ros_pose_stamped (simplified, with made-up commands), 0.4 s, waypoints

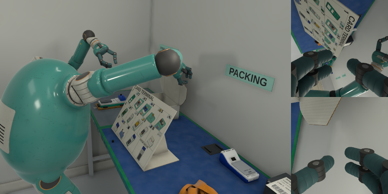R 630 -305 316, 82 2 -58, 58 2 82, 13, tips 0 -16 145, 12 15 146, -12 15 147. L 379 37 376, 9 -82 -56, 90 -17 40, 19, tips 0 19 146, 12 -17 147, -12 -17 147. Base. Camera -411 -975 659, 68 64 -35, 70 -72 4
right_pose: {position: {x: 0.6298, y: -0.3050, z: 0.3164}, orientation: {x: 0.617, y: 0.639, z: 0.327, w: 0.323}}
right_gripper: {position: 0.0135}
right_thumb: {thumb_x: 0.0000, thumb_y: -0.0158, thumb_z: 0.1453}
right_index: {index_x: 0.0115, index_y: 0.0150, index_z: 0.1462}
right_middle: {middle_x: -0.0115, middle_y: 0.0146, middle_z: 0.1466}
left_pose: {position: {x: 0.3791, y: 0.0374, z: 0.3760}, orientation: {x: 0.735, y: 0.489, z: -0.215, w: 0.417}}
left_gripper: {position: 0.0188}
left_thumb: {thumb_x: 0.0000, thumb_y: 0.0186, thumb_z: 0.1455}
left_index: {index_x: 0.0115, index_y: -0.0172, index_z: 0.1468}
left_middle: {middle_x: -0.0115, middle_y: -0.0175, middle_z: 0.1469}
base: {forward: 0.0000, left: 0.0000, turn_left: 0.000}

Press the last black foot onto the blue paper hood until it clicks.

right_pose: {position: {x: 0.6181, y: -0.3435, z: 0.3489}, orientation: {x: 0.610, y: 0.611, z: 0.323, w: 0.389}}
right_gripper: {position: 0.0138}
right_thumb: {thumb_x: 0.0000, thumb_y: -0.0158, thumb_z: 0.1452}
right_index: {index_x: 0.0115, index_y: 0.0157, index_z: 0.1463}
right_middle: {middle_x: -0.0115, middle_y: 0.0152, middle_z: 0.1465}
left_pose: {position: {x: 0.3439, y: -0.0085, z: 0.3375}, orientation: {x: 0.823, y: 0.408, z: -0.223, w: 0.325}}
left_gripper: {position: 0.0190}
left_thumb: {thumb_x: 0.0000, thumb_y: 0.0187, thumb_z: 0.1458}
left_index: {index_x: 0.0115, index_y: -0.0176, index_z: 0.1469}
left_middle: {middle_x: -0.0115, middle_y: -0.0178, middle_z: 0.1470}
base: {forward: 0.0001, left: 0.0001, turn_left: 0.000}
